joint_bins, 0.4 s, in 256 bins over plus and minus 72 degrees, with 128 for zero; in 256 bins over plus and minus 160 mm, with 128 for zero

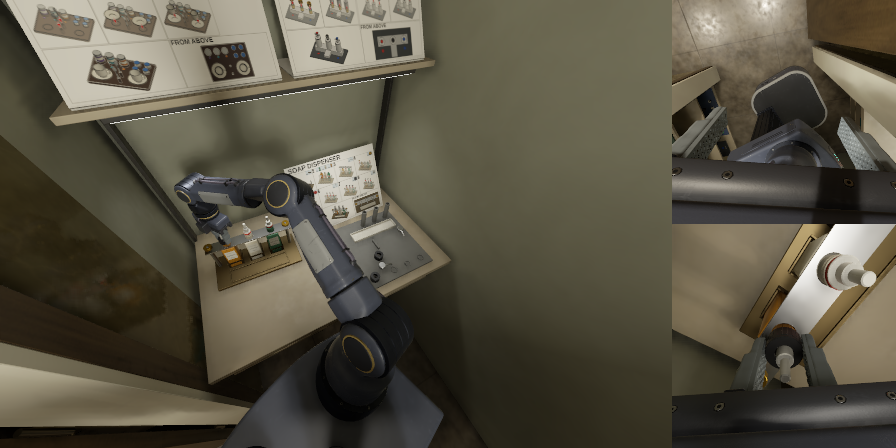R joints 2 67 30 47 -48 79 98, 650 -124 156, 0 1 -100, -95 -30 0, 34. L joints 6 -33 -12 112 -26 94 35, 169 386 390, 0 0 -100, 82 -57 0, 110. Torso joints 587. Base. Head -45 48. Camera 27 -55 779, 47 -47 -75, -71 -70 0

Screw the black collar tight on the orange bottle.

124 127 117 128 138 125 203 0 128 128 128 128 128 128 128 255 128 128 128 128 128 128
